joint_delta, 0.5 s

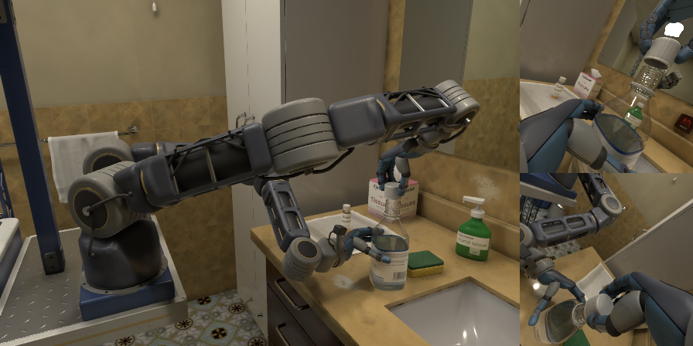R joints 44 69 76 54 -28 89 -87, 772 -229 243, 0 0 -100, -9 100 0, 30, tips 13 17 104, 17 60 106, 4 60 106, -10 53 102. L joints -4 92 63 93 7 -100 19, 767 -224 99, 83 -52 -17, -54 -84 -8, 81, tips 13 18 99, 17 -95 100, 4 -96 102, -10 -96 99. Torso joints 549. Camera 208 -820 519, 37 88 -29, 92 -39 -3

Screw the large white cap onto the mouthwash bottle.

R501501500501500499499485t502521495i499486497m500492498r500500500 L497501500487501510499500t500496502i501503502m500503501r500503502
